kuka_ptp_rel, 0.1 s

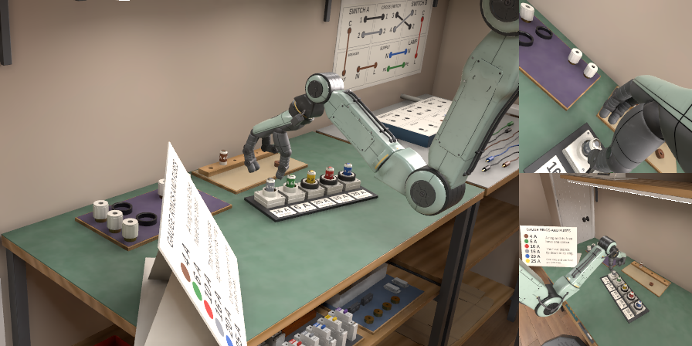R joints 12 8 112 6 -84 -9, 601 -72 100, 0 0 -100, 100 -3 0, 55, tips 19 19 148, 30 93 150, 8 94 150, -13 48 79. Torso joints 724. Base. Camera -130 1282 723, 45 -81 -38, -86 -51 8

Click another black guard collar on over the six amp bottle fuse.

PTP_REL {A1 -2.01, A2 1.23, A3 -1.70, A4 0.69, A5 0.47, A6 -0.82}
